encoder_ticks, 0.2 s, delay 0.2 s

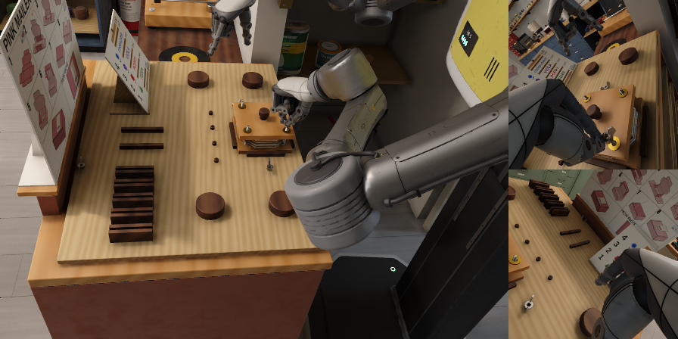R joints 9 47 -5 121 55 -78 -1, 553 -367 152, 0 0 -100, 85 53 0, 71, tips 9 -10 133, 16 108 136, 6 47 81, -11 44 71. L joints 59 23 -95 124 10 -75 78, 416 -127 109, 8 -4 -100, -69 72 -8, 0, tips 18 -45 134, 18 -58 135, 7 -48 68, -11 -46 60. Torso joints 821. Base. Camera 581 695 735, -10 -72 -69, -99 3 11
2148,2585,1996,3428,2675,1164,2033,71,9,-10,133,16,108,136,6,47,81,-11,44,71,2719,2305,964,3459,2166,1194,2931,0,18,-45,134,18,-58,135,7,-48,68,-11,-46,60,821,0,0,2048

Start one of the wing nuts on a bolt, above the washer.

2148,2585,1995,3428,2675,1164,2033,71,9,-10,133,16,112,134,6,47,81,-11,44,71,2708,2304,958,3446,2153,1204,2930,0,20,-63,126,21,-41,128,7,-48,68,-11,-46,60,821,0,0,2048
